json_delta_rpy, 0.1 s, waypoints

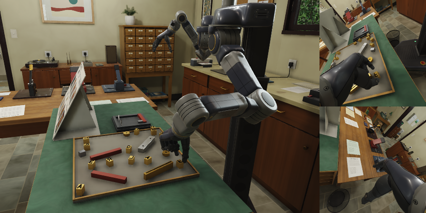R 340 -400 312, 0 -1 -100, 97 -26 0, 96, tips 15 -12 123, 21 106 124, 4 106 125, -13 107 122, -28 104 102. L 249 488 52, -15 -9 -99, -51 86 0, 17, tips 15 -24 124, 15 -70 126, 7 -43 74, -10 -40 66, -22 -39 60. Base. Camera 297 1156 446, 3 -95 -32, -100 -4 2

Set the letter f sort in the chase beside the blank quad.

{"right": {"position": {"x": 0.1, "y": 0.0, "z": 0.0}, "rotation": {"roll": 0.0, "pitch": -0.1, "yaw": 0.4}, "thumb": {"thumb_x": -0.1, "thumb_y": 0.1, "thumb_z": 0.0}}, "left": {"position": {"x": -0.1, "y": -0.1, "z": -1.7}, "rotation": {"roll": 0.0, "pitch": 0.0, "yaw": 0.4}, "grip": 0.19, "thumb": {"thumb_x": -0.1, "thumb_y": -0.1, "thumb_z": 0.0}, "index": {"index_x": -0.1, "index_y": 0.2, "index_z": 0.0}, "middle": {"middle_x": 0.0, "middle_y": -0.1, "middle_z": 0.2}, "ring": {"ring_x": 0.0, "ring_y": 0.0, "ring_z": -0.5}, "little": {"little_x": -0.1, "little_y": -0.1, "little_z": -0.5}}, "base": {"forward": 0.4, "left": -0.6, "turn_left": 0.0}}
